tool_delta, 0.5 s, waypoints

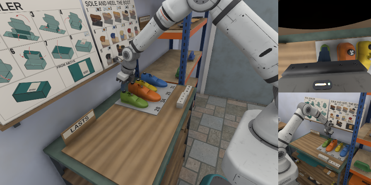R -121 400 731, -31 93 17, 48 0 88, 0. Base. Camera 501, -3 51 86, 100 7 0

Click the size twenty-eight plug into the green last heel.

R508502472500498500540 B500500500
